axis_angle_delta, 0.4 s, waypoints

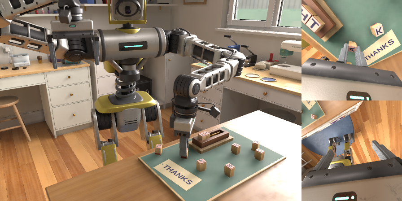R 289 -234 1162, 0 0 -100, 0 -100 0, 110. L 465 46 897, 0 0 -100, 78 -63 0, 21. Base. Camera 1034 -283 1314, -87 33 -36, 36 93 -1

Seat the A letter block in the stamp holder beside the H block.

right position: 0.0 0.0 0.0
left position: 0.0 0.0 1.5; rotation: 0.17 0.96 -0.20 0.3; gripper: 0.0
base: 0.0 0.0 0.0
